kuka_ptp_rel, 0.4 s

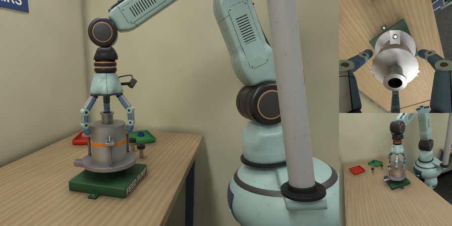R joints -22 5 109 -5 56 -96, 379 150 169, 0 0 -100, -50 86 0, 111, tips 0 -63 146, 55 32 146, -55 31 146. Torso joints 165. Base. Camera 26 799 356, 25 -95 -20, -97 -26 0

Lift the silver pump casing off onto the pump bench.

PTP_REL {A1 0.06, A2 0.33, A3 0.34, A4 -0.02, A5 -0.67, A6 0.00}
GRIP(111.2)
